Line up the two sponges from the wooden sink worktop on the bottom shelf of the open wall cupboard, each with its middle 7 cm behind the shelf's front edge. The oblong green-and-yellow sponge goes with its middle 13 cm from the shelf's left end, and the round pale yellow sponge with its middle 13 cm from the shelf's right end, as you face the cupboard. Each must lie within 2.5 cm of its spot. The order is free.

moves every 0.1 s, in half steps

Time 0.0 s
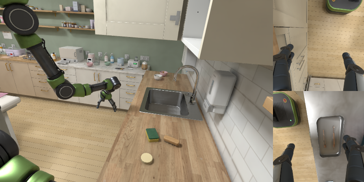C525 R482656296500600500598500482126t500425646i512574647m488574647e419569308 L448656505500600500402500518126t500575645i512426647m488426647e398591447

R497498499 L497498499
L501494496501498489500
L504486492502494476500
L511476488504490461500
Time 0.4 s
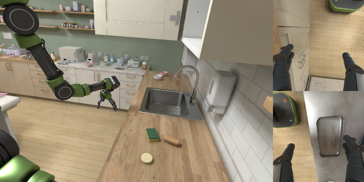C525 R482656296500600500598500482126t500425646i512574647m488574647e420569307 L448655504506600501402506517126t500575645i512426647m488426647e396592447

R496498499 L519468481504484454500
L532462475505480452500
L544460468503476453500
L555458463502474455500
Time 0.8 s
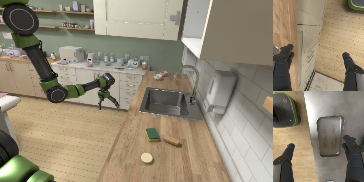C525 R482656296500600500598500482126t500425646i512574647m488574647e420569308 L454650501531595505405531506126t500575645i512426647m488426647e389595441

L564456457498470456500
L570456451493468460500
L573456448490464463500
L575458445485462467500
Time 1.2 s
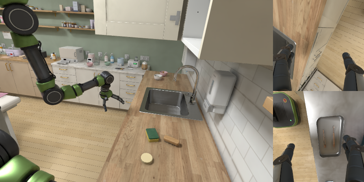C525 R482656296500600500598500482126t500425646i512574647m488574647e420569308 L466643493549587510414550489126t500575645i512426647m488426647e386595438

L574460444482460470500
L571460442477460474500
L569462441473460477500
L568464439471460482500
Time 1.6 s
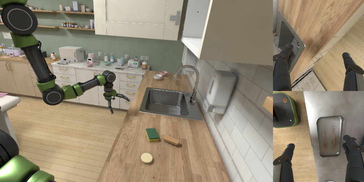C525 R482656296500600500598500482126t500425646i512574647m488574647e420569308 L478637485558580512427558465126t500575645i512426647m488426647e387595437

L566468438470460485500
L566472438468460487500
L566476438466460488500
L567480435467460490500
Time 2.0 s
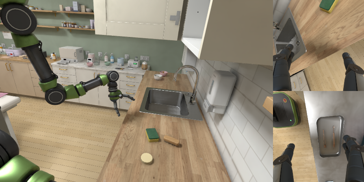C525 R482656296500600500598500482126t500425646i512574647m488574647e419569308 L489633475561578512441555441126t500575645i512426647m488426647e390595437

L566486433465460491500
L568494433466460492500
L568500433466462492500
L570508432466460492500
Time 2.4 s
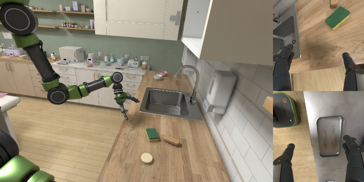C525 R482656296500600500598500482126t500425646i512574647m488574647e419569308 L500632465561578511458544421126t500575645i512426647m488426647e394594438

L570512432466460492500
L568518431468460492500
L566522432468460492500
L564524432468460492500
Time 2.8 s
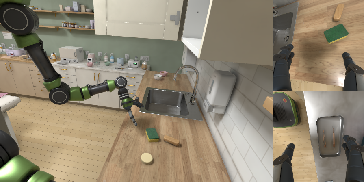C525 R482656296500600500598500482126t500425646i512574647m488574647e419569308 L511635454562578511479530407126t500575645i512426647m488426647e398593437

L564524434468460492500
L562524435468460492500
L562522435468460492500
L559520438468460492500
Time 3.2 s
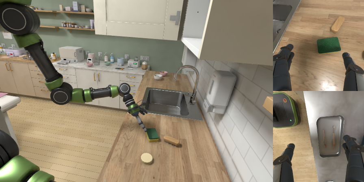C525 R482656296500600500598500482126t500425646i512574647m488574647e419569308 L520639445562577511498516401126t500575645i512426647m488426647e401592435

L554514442470464491500
L542510454475472494500
hold
L508500487
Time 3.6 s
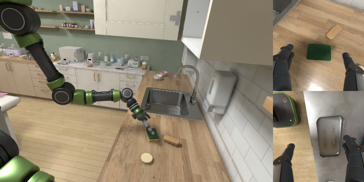C525 R482656296500600500598500482126t500425646i512574647m488574647e419569308 L528641437563577511516501401126t500575645i512426647m488426647e405591434

hold
hold
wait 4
L497496499
hold
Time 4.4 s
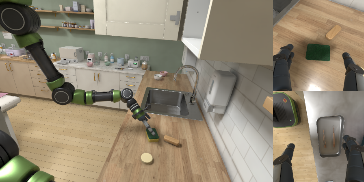C525 R482656296500600500598500482126t500425646i512574647m488574647e419569308 L528641437563577510516500401126t500575645i512426647m488426647e405591434

hold
hold
L498502501t500499500i500501500m500501500
L506520500t500491500i500509500m500509500
L515544499t500494502i500502501m500502501
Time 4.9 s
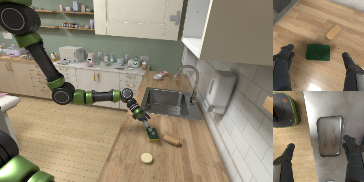C525 R482656296500600500598500482126t500425646i512574647m488574647e419569308 L528642437563577510516500401126t500572646i512429647m488429647e405591434

L519568500t500489503i500508502m500508502
L519584500501500497500t500497499i500504499m500504499
L513580500t500500498i500502499m500502499
L504566501t500501498i500501499m500501499
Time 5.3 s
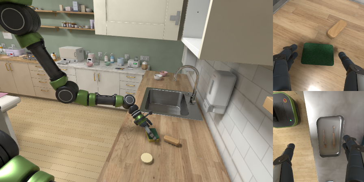C525 R482656296500600500598500482126t500425646i512574647m488574647e419569308 L532653437564577510516500401113t500565646i512435647m488435647e410589434

L500540500t500498500i500501500m500501500
Lt500487503i500510502m500510502
L496506499t500498500i500501500m500501500
Lt500491501i500507501m500507501
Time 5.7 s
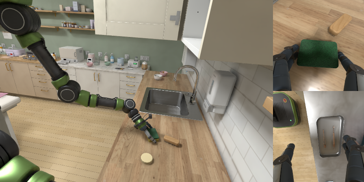C525 R482656296500600500598500482126t500425646i512574647m488574647e419569308 L532659437564576511516500401102t500559647i512440648m488440648e412588435

Lt500485500i500511501m500512501
Lt500486501i500511501m500511501
Lt500510498i500494498m500495498
Lt500517498i500489498m500491498
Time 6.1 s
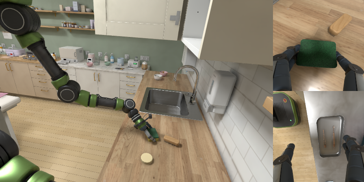C525 R482656296500600500598500482126t500425646i512574647m488574647e419569308 L532659437564576511516501401087t500549648i512446649m488445648e412588435

Lt500517496i500489497m500490497
Lt500506498i500496499m500492498
Lt500499500m500498500
Lt500495501i500504501m500505501
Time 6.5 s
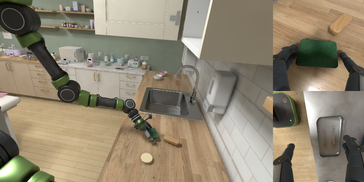C525 R482656296500600500598500482126t500425646i512574647m488574647e419569308 L532659437564576511516500401114t500566645i512436646m488434646e412588435

Lt500487501i500512501m500515501
Lt500487500i500513500
Lt500488500i500511500m500512500
Lt500498500i500501500m500503500
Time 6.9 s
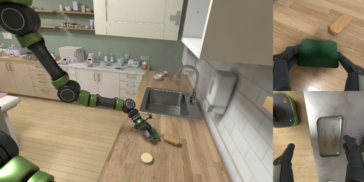C525 R482656296500600500598500482126t500425646i512574647m488574647e419569308 L532659437564576511516500401089t500553645i512448647m488447646e412588435

Lt500495500i500504500m500506500
Lt500494500
hold
Lt500495500i500504500m500505500
L497486499t500495500i500505500m500506500
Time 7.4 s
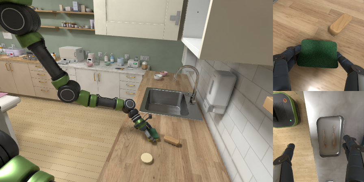C525 R482656296500600500598500482126t500425646i512574647m488574647e419569308 L532659437564576511516500401084t500550645i512449646m488450646e412588435

L498472501t500495500
L498448501t500494500i500505500m500506500
L498428501
L498416501t500496500
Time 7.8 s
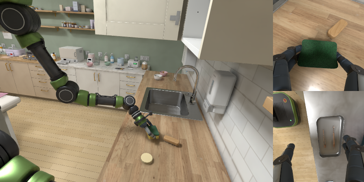C525 R482656296500600500598500482126t500425646i512574647m488574647e419569308 L532651437564576511516500401079t500548645i512452646m488452646e410589434

L497414499
L497434499i500503500m500503500
L497460499t500498500i500502500
hold
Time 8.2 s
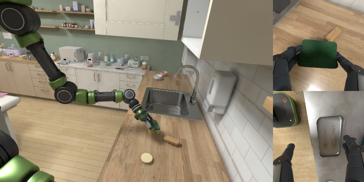C525 R482656296500600500598500482126t500425646i512574647m488574647e419569308 L532642437564576511516500401080t500549645i512452646m488452646e408590434

hold
hold
L497470497499502498500
L498442494499504496500t500498501
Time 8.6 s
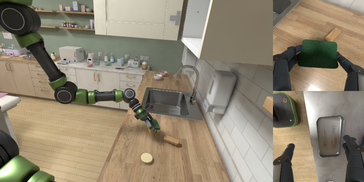C525 R482656296500600500598500482126t500425646i512574647m488574647e419569308 L532640437564576510516500401080t500549645i512452646m488452646e408590434

L497406491500506494500m500502501
L495382485500508494500
L494366481499510492500t500496500m500503500
L494358477499510492500t500493500i500504500m500506500
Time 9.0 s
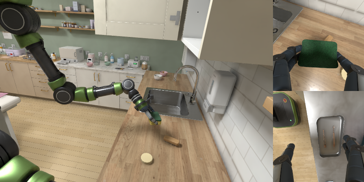C525 R482656296500600500598500482126t500425646i512574647m488574647e419569308 L532622434567574507512499401081t500550645i512452646m488452647e407591434

L494354475501510491500i500505500
L494352475503508491500
L493352473504508488500t500496500i500503500m500504500
L493354473504506488500t500497500m500503500
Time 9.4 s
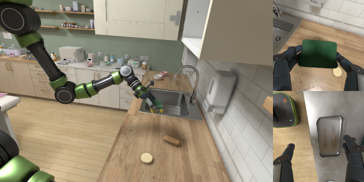C525 R482656296500600500598500482126t500425646i512574647m488574647e419569308 L531599430571570505507500400078t500548645i512453646m488453647e409590433

L490354472504504488500i500502500
L490354472504504488500t500498500i500501500m500502500
L490352472502502487500
L489354474502504487500t500498500
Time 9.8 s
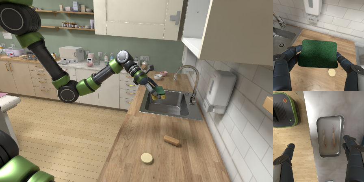C525 R482656296500600500598500482126t500425646i512574647m488574647e419569308 L530576426576565505505502400080t500549645i512452646m488453647e414588433

L489354474501504485500t500498500
L487354475499506485500
L488354477499506485500m500502500
L489352479497508486500
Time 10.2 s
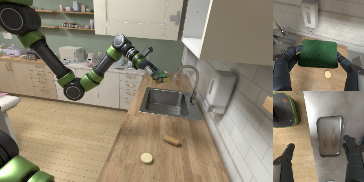C525 R482656296500600500598500482126t500425646i512574647m488574647e419569308 L529554422581559503502502400080t500549645i512452646m488452647e422583433

L490352478497508486500
L490352478496510487500
L492352477494510489500
L495352479495510491500
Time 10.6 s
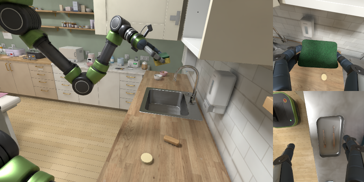C525 R482656296500600500598500482126t500425646i512574647m488574647e419569308 L528531418585553497497499400081t500549645i512452646m488452646e433575433

L503352478496510493500
L513356477497510497500
L532366477497508503500
L551384476498506507500
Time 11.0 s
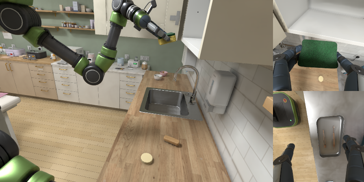C525 R482656296500600500598500482126t500425646i512574647m488574647e419569308 L530511415585552493493498400081t500549645i512452646m488452646e447561434

L562412477501504510500
L561440482502502512500
L542466488503500509500
L523482494
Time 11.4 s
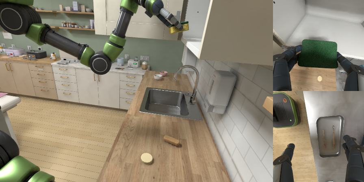C525 R482656296500600500598500482126t500425646i512574647m488574647e419569308 L541500412581558492492498400081t500549645i512452646m488452646e457546433

hold
L497496499
hold
hold
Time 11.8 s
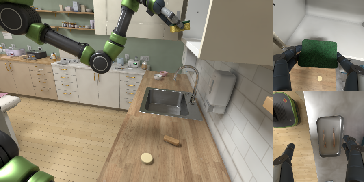C525 R482656296500600500598500482126t500425646i512574647m488574647e419570308 L541499412581558492492498400081t500549645i512452646m488452646e458544432

hold
hold
L525496494502500506500
L556494490503500514500
L592498486505502521500
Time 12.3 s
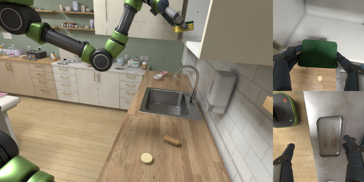C525 R482656296500600500598500482126t500425646i512574647m488574647e419569308 L546499411579561493492499400081t500549645i512452646m488452646e459541432

L613506483505502528500
L613518483506502530500
L599528486505502528500
L570534489503502522500
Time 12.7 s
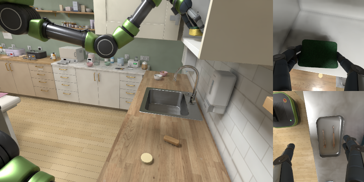C525 R482656296500600500598500482126t500425646i512574647m488574647e419569308 L563503409568573494491500400081t500549645i512452646m488452646e465525430

L544534492501502515500
L521526495501500508500
hold
hold
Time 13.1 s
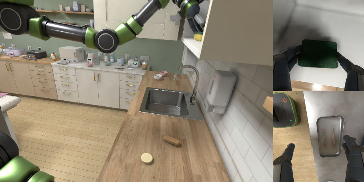C525 R482656296500600500598500482126t500425646i512574647m488574647e419570308 L568507408564577494490500400081t500549645i512452646m488452646e466519429

L497500499500500500500
hold
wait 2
Lt500502501i500498501m500499501
Lt500510501i500490501m500490501
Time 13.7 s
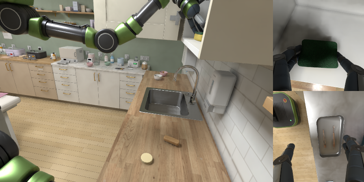C525 R482656296500600500598500482126t500425646i512574647m488574647e419570308 L568507408564577494490500400085t500552646i512449647m488450647e467519429

Lt500514500i500486500m500485500
Lt500513499i500487499m500486499
Lt500508499i500493499m500488498
Lt500503500i500497500m500492499
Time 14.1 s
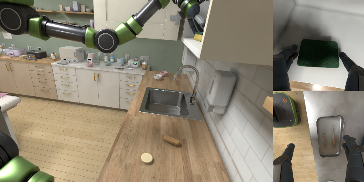C525 R482656296500600500598500482126t500425646i512574647m488574647e419570308 L568507408564577494490500400113t500566645i512436646m488435646e467519429

hold
L494496500m500501500
L484486501498500494500m500504501
L467474503499500490500
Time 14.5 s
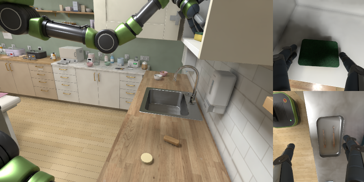C525 R482656296500600500598500482126t500425646i512574647m488574647e419570308 L567506408565576493490500400114t500566646i512435647m488434646e466519429

L442464505500502487500
L418460506502502487500m500501500
L390476505501504489500
L373500505497506492500
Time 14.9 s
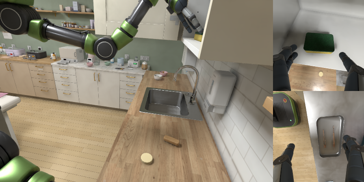C525 R482656296500600500598500482126t500425646i512574647m488574647e419570308 L555501409570571493489501401113t500566646i512435647m488436647e465527430

L373540498493508498500
L386576494491510503500
L410608490490508508500
L434628486492506509500
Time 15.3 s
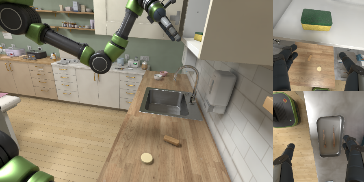C525 R482656296500600500598500482126t500425646i512574647m488574647e419570308 L540510408569571487485497401113t500566646i512435647m488436647e458544431

L454638484495502510500
L466644482497500509500
L473644482499498511500
L477646480500496513500
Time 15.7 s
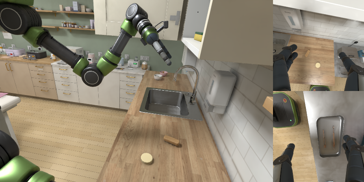C525 R482656296500600500598500482126t500425646i512574647m488574647e419569308 L533535405565574485485494401113t500566646i512435647m488436647e447561430

L478644480501496515500
L478644480501498516500
L478644480502498518500
L478644480503498520500
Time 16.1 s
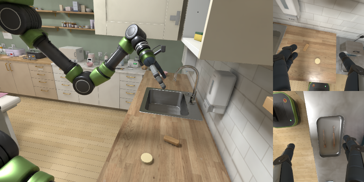C525 R482656296500600500598500482126t500425646i512574647m488574647e419569308 L530558402559580487487493401113t500566646i512435647m488436647e437572428

L478644480501498523500
L478644478501498523500
L477644480503498522500
L477644480503498522500
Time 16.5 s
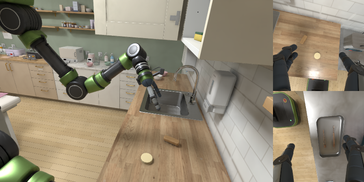C525 R482656296500600500598500482126t500425646i512574647m488574647e419569308 L527581399548587488489493401113t500566646i512435647m488436647e429579426

L475646483505498521500
L477644480505496521500
L477644480505496521500
L475644481505496521500
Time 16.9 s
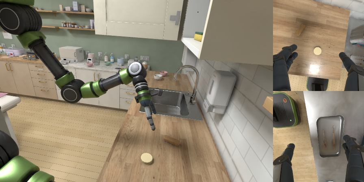C525 R482656296500600500598500482126t500425646i512574647m488574647e419569308 L524604396538592492492494400113t500566646i512435647m488436647e423583425

L475644483507494521500
L475644483507494521500
L478638484506494519500
L481630487506494517500
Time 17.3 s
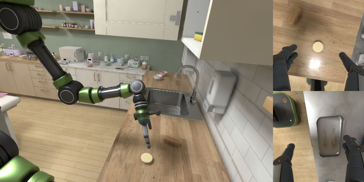C525 R482656296500600500598500482126t500425646i512574647m488574647e419569308 L520627394527596496495497400113t500566646i512435647m488436647e420584423

L484614491505496515500
L487592492506496513500
L490558495
hold
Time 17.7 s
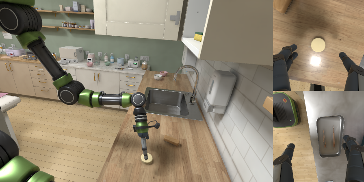C525 R482656296500600500598500482126t500425646i512574647m488574647e419569308 L518641393521598499497500400113t500566646i512435647m488436647e421584422

hold
hold
hold
hold
L504514501t500496500i500504500m500504500
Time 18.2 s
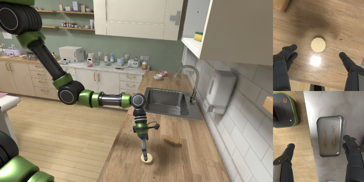C525 R482656296500600500598500482126t500425646i512574647m488574647e419569308 L518642393521598499498500400113t500566646i512436647m488436647e421584422

L509532501t500488500i500512500m500512500
L513554500i500512500m500512500
L515568499t500489500i500512500m500512500
L511574501500498500500t500497500i500502500m500502500
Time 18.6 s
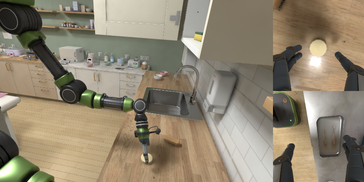C525 R482656296500600500598500482126t500425646i512574647m488574647e419569308 L521650392520598499498500400086t500553646i512449647m488449647e424582422

L508570499t500489500i500508500m500509500
L503558501t500499500i500501500m500501500
L500542500t500490500i500509500m500509500
L496526501t500501500i500500499m500499500
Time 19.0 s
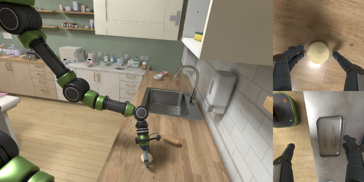C525 R482656296500600500598500482126t500425646i512574647m488574647e419569308 L522659392520598500498500400074t500546646i512454647m488455647e427579421

L496512499i500499500
Li500497500
hold
Lm500496500
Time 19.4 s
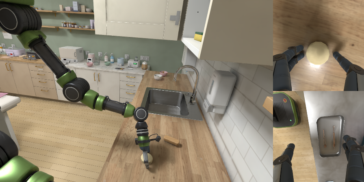C525 R482656296500600500598500482126t500425646i512574647m488574647e419569308 L522660392521598500498501400078t500548646i512452647m488454646e428579421

hold
Lt500497500i500504500m500504501
Lt500489500i500512500m500512501
Lt500489500i500512500m500513501
Lt500489499i500511500m500512500
